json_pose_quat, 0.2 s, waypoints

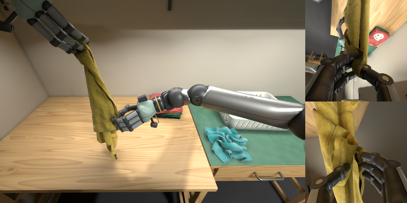R 497 146 277, -20 93 -31, -98 -19 6, 22, tips 0 -21 145, 23 19 147, 0 18 147, -23 19 147. L 513 217 540, 23 -53 -82, 94 34 5, 0, tips 0 4 142, 23 -3 144, 0 -12 147, -23 -3 144. Base. Head 2 36. Camera 142 4 624, 81 3 -59, 4 -100 0
{"right": {"position": [0.497, 0.146, 0.277], "rotation": [0.353, -0.613, 0.528, 0.470], "gripper": 0.022, "thumb": [0.000, -0.021, 0.145], "index": [0.023, 0.019, 0.147], "middle": [0.000, 0.018, 0.147], "ring": [-0.023, 0.019, 0.147]}, "left": {"position": [0.513, 0.217, 0.540], "rotation": [0.260, 0.555, 0.775, -0.156], "gripper": 0.000, "thumb": [0.000, 0.004, 0.142], "index": [0.023, -0.003, 0.144], "middle": [0.000, -0.012, 0.147], "ring": [-0.023, -0.003, 0.144]}, "base": [0.000, 0.000, 0.000], "head": [0.036, 0.629]}

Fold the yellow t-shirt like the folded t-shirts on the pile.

{"right": {"position": [0.499, 0.147, 0.277], "gripper": 0.016, "thumb": [0.000, -0.018, 0.144], "index": [0.023, 0.017, 0.146], "middle": [0.000, 0.015, 0.146], "ring": [-0.023, 0.018, 0.146]}, "left": {"position": [0.513, 0.217, 0.541], "thumb": [0.000, -0.001, 0.140], "index": [0.023, -0.002, 0.144], "middle": [0.000, -0.003, 0.144], "ring": [-0.023, -0.002, 0.144]}, "head": [0.037, 0.631]}
